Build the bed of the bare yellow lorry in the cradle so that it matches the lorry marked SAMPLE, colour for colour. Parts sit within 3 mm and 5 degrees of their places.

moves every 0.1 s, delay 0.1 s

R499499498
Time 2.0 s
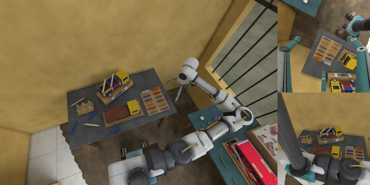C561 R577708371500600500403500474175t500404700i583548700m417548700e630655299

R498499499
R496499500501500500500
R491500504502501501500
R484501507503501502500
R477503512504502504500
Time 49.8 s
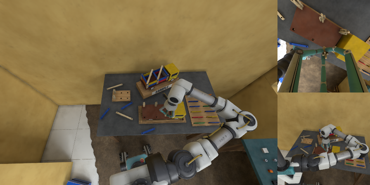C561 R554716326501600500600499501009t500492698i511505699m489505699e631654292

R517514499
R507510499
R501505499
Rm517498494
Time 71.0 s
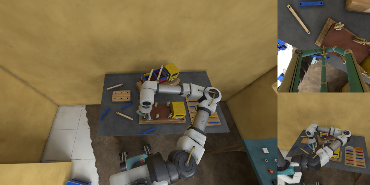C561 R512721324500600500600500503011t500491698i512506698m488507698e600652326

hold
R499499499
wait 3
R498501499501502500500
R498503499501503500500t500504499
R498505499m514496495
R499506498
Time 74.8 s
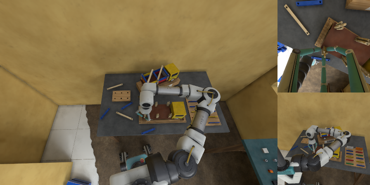C561 R511725324500600500600500501024t500482699i516509699m484509699e599654326

R503470500
R508459502500501499500
R521455508500505499500t500504499i495497499m505497499
R535459515500509500500t500501500i499499500m500500501
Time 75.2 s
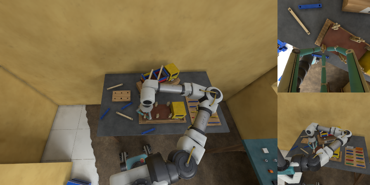C561 R513715324500600500600500500025t500481699i517510699m484509699e600651326

R548470522500514500500t500503499i496498499m503498499
R555481525500518500500t500499501i502501501m498501501
R556491526500521499500t500499501e542502460
R555497526500522499500i502501501
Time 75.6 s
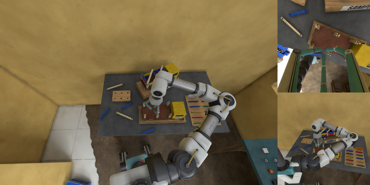C561 R529706332500600500599500483020t500483699i514508699m486508699e613649316

R554501525500523499500m499501500
R554504524500523499500
R554505524500524499500
R554506524500524499500
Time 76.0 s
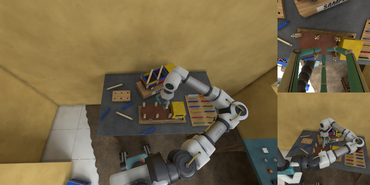C561 R548707341500600500590500457023t500482700i515509700m485509699e624651304

R553506524501524500500
R553506524501523500500
R553506525501523499500
R553505525500523499500
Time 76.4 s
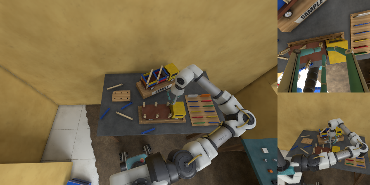C561 R566709350500600499575500434023t500482700i515509700m485509699e630654293

R553505525500523499500
R554506524500524499500
R554507524501524499500
R554507524501524499500
